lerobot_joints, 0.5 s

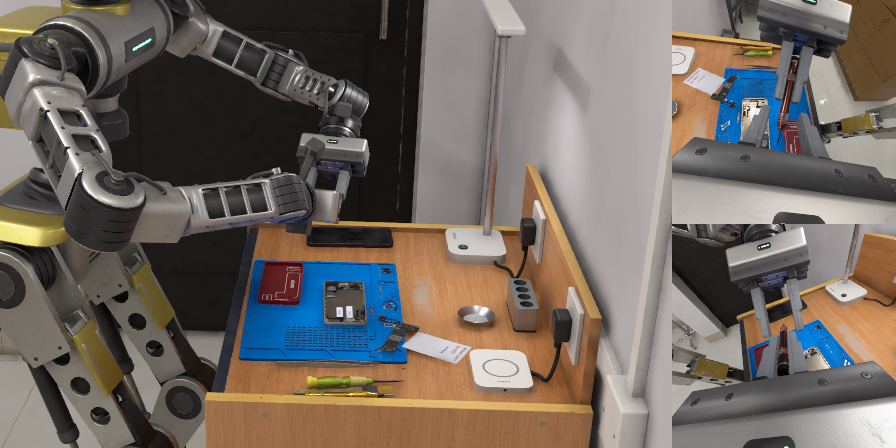R joints 62 48 -84 107 -54 33 -67, 400 -8 167, 1 91 -42, 100 0 1, 11. L joints 47 45 -59 109 -84 56 -45, 400 30 160, 0 -80 -60, -100 0 0, 40. Torso joints 389. Base. Camera 797 -1607 825, -20 90 -38, 97 23 3
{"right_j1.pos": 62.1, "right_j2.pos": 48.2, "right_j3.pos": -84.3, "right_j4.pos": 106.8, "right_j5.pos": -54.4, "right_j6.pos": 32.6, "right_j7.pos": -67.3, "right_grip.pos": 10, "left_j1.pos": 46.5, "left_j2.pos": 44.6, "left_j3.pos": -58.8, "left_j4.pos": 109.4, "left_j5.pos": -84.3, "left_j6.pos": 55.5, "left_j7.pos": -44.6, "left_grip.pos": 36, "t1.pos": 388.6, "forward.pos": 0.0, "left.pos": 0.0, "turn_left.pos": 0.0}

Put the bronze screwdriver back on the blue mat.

{"right_j1.pos": 62.1, "right_j2.pos": 48.2, "right_j3.pos": -84.3, "right_j4.pos": 106.8, "right_j5.pos": -54.4, "right_j6.pos": 32.6, "right_j7.pos": -67.2, "right_grip.pos": 0, "left_j1.pos": 46.5, "left_j2.pos": 44.7, "left_j3.pos": -58.8, "left_j4.pos": 109.4, "left_j5.pos": -84.2, "left_j6.pos": 55.5, "left_j7.pos": -44.7, "left_grip.pos": 0, "t1.pos": 388.7, "forward.pos": 0.0, "left.pos": 0.0, "turn_left.pos": 0.0}
